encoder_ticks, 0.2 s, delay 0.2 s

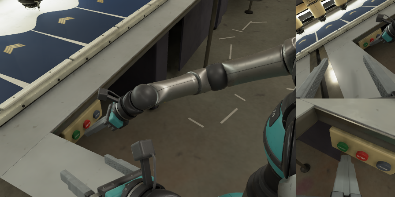R joints 54 6 -66 83 -162 64 45, 556 116 742, 69 30 -65, 40 -91 0, 0. L joints -14 39 50 140 -106 72 -23, 369 315 926, 89 -27 -36, -38 -88 -29, 80. Torso joints 76. Camera 133 521 1341, 36 -68 -64, -88 -47 0
2663,2119,1299,2987,204,2778,2562,0,1884,2494,2614,3645,842,2871,1792,80,76

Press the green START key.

2732,2070,1236,2869,246,2720,2595,0,1884,2493,2613,3642,842,2869,1789,80,77
